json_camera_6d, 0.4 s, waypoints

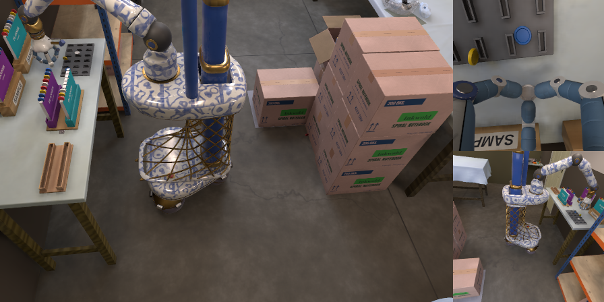R -813 -405 1614, -4 60 80, -49 69 -53, 17, tips 0 -17 133, 14 9 132, -14 8 132. Base. Camera 1915, 6 -59 -80
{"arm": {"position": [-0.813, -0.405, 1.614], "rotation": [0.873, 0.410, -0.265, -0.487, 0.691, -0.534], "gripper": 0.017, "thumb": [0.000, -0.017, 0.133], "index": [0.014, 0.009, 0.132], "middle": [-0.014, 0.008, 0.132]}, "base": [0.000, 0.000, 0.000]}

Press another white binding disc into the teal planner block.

{"arm": {"position": [-0.765, -0.362, 1.588], "rotation": [0.615, 0.516, -0.597, -0.789, 0.392, -0.474], "gripper": 0.002, "thumb": [0.000, -0.014, 0.131], "index": [0.010, 0.005, 0.129], "middle": [-0.011, 0.005, 0.130]}, "base": [0.000, 0.000, 0.000]}
